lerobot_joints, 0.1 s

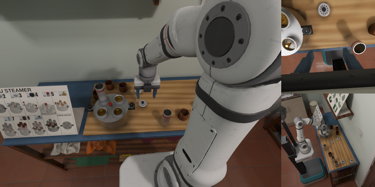R joints -12 3 130 0 47 15, 409 74 244, 0 0 -100, -5 -100 0, 68. Torso joints 506. Base. Camera 0 142 753, 64 -6 -77, -10 -100 0
{"j1.pos": -12.1, "j2.pos": 3.4, "j3.pos": 129.9, "j4.pos": -0.2, "j5.pos": 46.8, "j6.pos": 15.0, "grip.pos": 62, "t1.pos": 505.5, "forward.pos": 0.0, "left.pos": 0.0, "turn_left.pos": 0.0}

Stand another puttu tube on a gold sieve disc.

{"j1.pos": -4.7, "j2.pos": 2.2, "j3.pos": 135.5, "j4.pos": -0.8, "j5.pos": 42.3, "j6.pos": 8.0, "grip.pos": 62, "t1.pos": 505.5, "forward.pos": -0.2, "left.pos": 0.0, "turn_left.pos": 0.0}
